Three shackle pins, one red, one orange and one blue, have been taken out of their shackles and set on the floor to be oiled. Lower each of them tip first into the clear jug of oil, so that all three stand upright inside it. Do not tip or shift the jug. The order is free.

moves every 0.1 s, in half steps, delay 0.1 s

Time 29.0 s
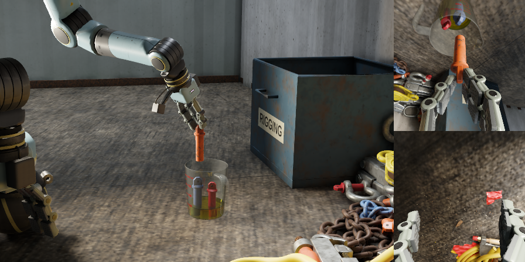C513 R434581427500600500555500584104e369517471 L504581613536586537433496575010e418517635

L525556521
L506574509500502500500
L499582502
L498582499
L497574498
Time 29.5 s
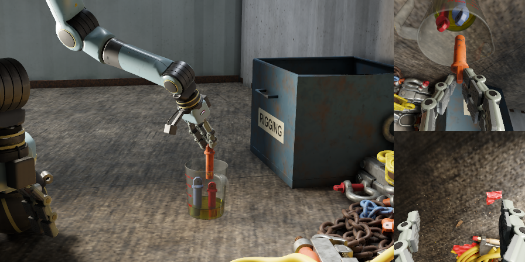C513 R434581427500600500555500584104e369517471 L510598618536586536434496575010e422519627

L497562498
L497550498
L498544499
L498536499
L498524499
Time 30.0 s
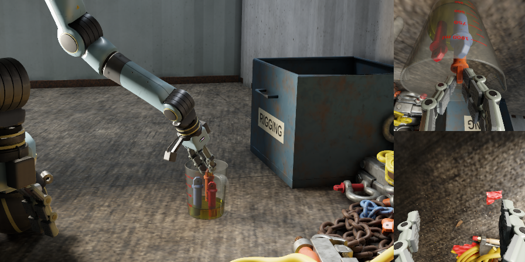C513 R434581427500600500555500584104e369517471 L510614618536586536434496575010e426522617

L498510499
hold
hold
hold
hold
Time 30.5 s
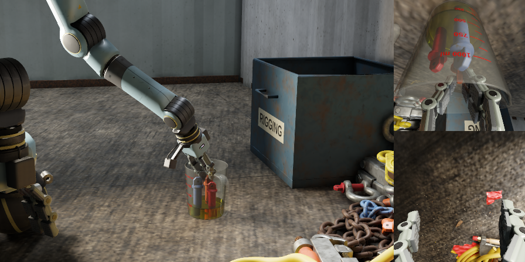C513 R434581427500600500555500584104e369517471 L510619618536586536434496575010e428522614

L500500500500500500510
L500500500500500500506
hold
L498498499
L498488499
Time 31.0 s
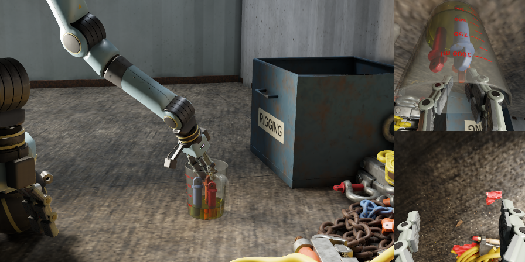C513 R434581427500600500555500584104e369517471 L510619618536586536434496575021e428522614

L500470500
L502448501
L500434500
L497424501
L493420500
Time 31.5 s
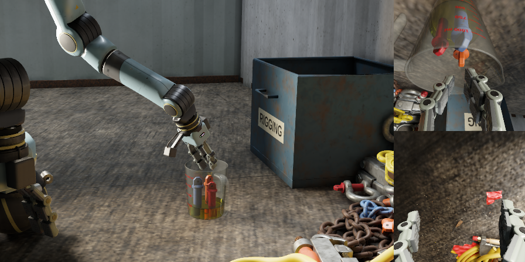C513 R434581427500600500555500584104e369517471 L510609618536586536434496575017e424521621

L491428499
L489446498
L491468499
L497484501
L499496502
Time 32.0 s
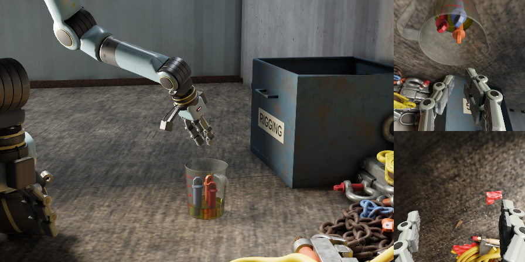C513 R434581427500600500555500584104e369517471 L508593617536586536434496575017e420518631

hold
hold
L488488497500500500540
L471474493500500500540
L455462493501500498540
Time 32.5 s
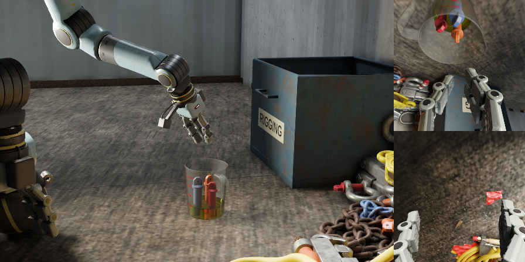C513 R434581427500600500555500584104e369517471 L506591617536586536434496575022e419518632

L443454492501500498540
L440450490500500500540
L440452490499500502540
L452462493500498500536
L467474496
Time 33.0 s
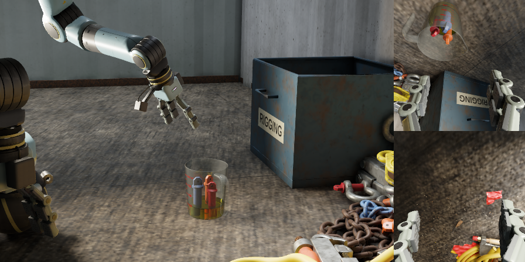C513 R434581427500600500555500584104e369517471 L491579614537586536434497575089e410514642

L485486498502500501500
hold
hold
hold
hold
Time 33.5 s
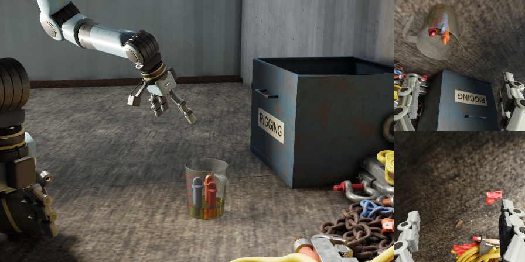C513 R434581427500600500555500584104e369517471 L488576614537585537434496575104e408513644

hold
hold
hold
hold
hold
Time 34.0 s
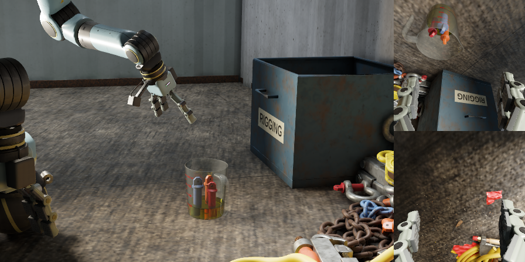C513 R434581427500600500555500584104e369517471 L488576614537585537434496575104e408513644

done
